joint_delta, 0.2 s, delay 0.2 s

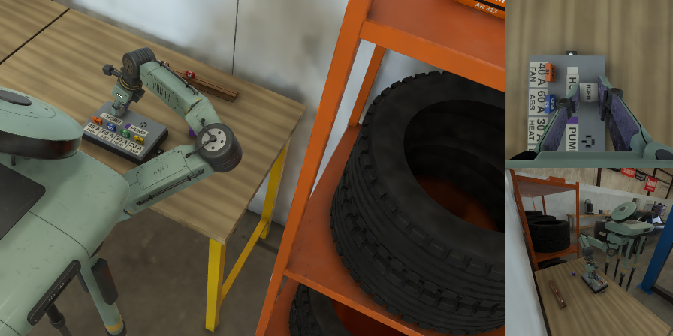R joints 49 111 -82 119 121 -64 157, 620 198 80, 0 41 -91, 100 1 0, 27. Torso joints 619. Base. Camera -201 -571 1234, 57 21 -80, 45 -89 9

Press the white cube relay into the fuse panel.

R491486467508471520504474 T499 B500500500
